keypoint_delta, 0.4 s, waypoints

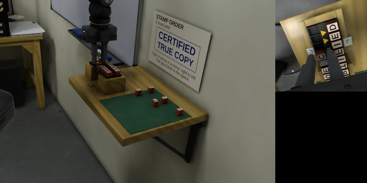R -103 384 946, 0 100 0, 85 0 53, 23. Base. Camera 1304, 4 47 88, 100 -9 0

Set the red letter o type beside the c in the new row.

R566475456501499500501499500 B500500500
